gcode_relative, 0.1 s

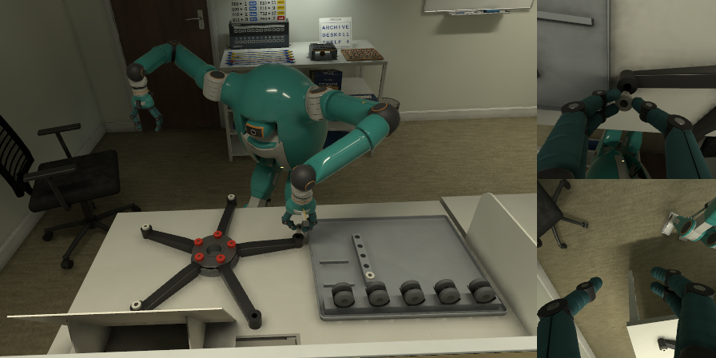R 284 -472 193, 1 0 -100, -35 94 0, 67, tips 0 -43 145, 12 41 147, -12 42 147. L 468 322 87, -21 -14 -97, 54 -84 0, 15, tips 0 15 145, 12 -16 146, -12 -17 146. Base. Camera 1273 675 872, -72 -41 -56, -48 88 -3

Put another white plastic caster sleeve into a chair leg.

T2 G91 G1 X1.5 Y-0.6 Z-3.2 A1.1 B0.4 C-0.2 S0.1
